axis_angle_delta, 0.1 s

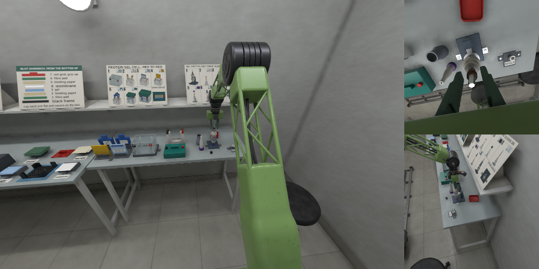R 909 1 962, -1 0 -100, 0 -100 0, 36. Base. Camera 30 185 1447, 85 -9 -52, -11 -99 0

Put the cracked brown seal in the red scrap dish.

position: 0.0 0.0 0.1; rotation: -0.11 -0.99 0.02 0.3
base: 0.0 0.0 0.0
